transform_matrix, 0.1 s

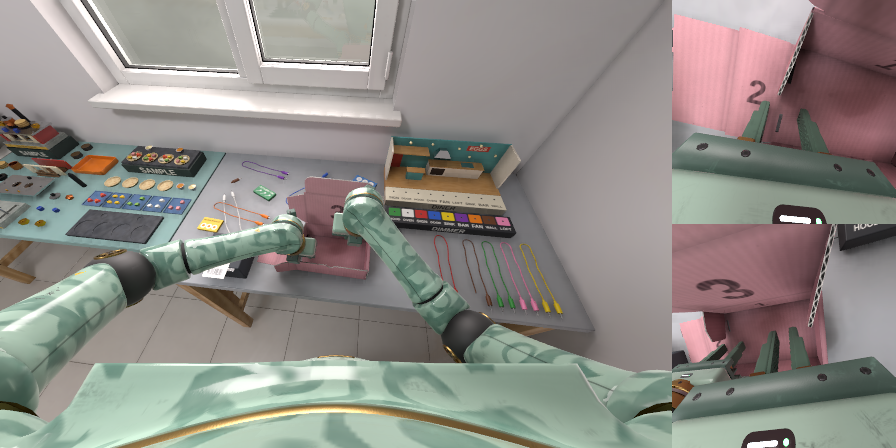R 454 -44 115, 33 5 -94, -9 -99 -8, 15. L 448 108 17, 27 -4 -96, -13 -99 1, 40. Base. Head 0 54. Camera 109 0 653, 58 0 -81, 0 -100 0
right matrix: 0.940 -0.087 0.331 0.454 -0.108 -0.993 0.045 -0.044 0.325 -0.078 -0.942 0.115; gripper: 0.015
left matrix: 0.956 -0.127 0.266 0.448 -0.119 -0.992 -0.045 0.108 0.269 0.011 -0.963 0.017; gripper: 0.040
base: 0.000 0.000 0.000
head: 0.001 0.950

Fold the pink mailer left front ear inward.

right matrix: 0.959 -0.099 0.265 0.428 -0.096 -0.995 -0.024 -0.039 0.266 -0.002 -0.964 0.084; gripper: 0.039
left matrix: 0.958 -0.130 0.257 0.447 -0.120 -0.991 -0.054 0.109 0.262 0.021 -0.965 0.008
head: 0.003 0.949
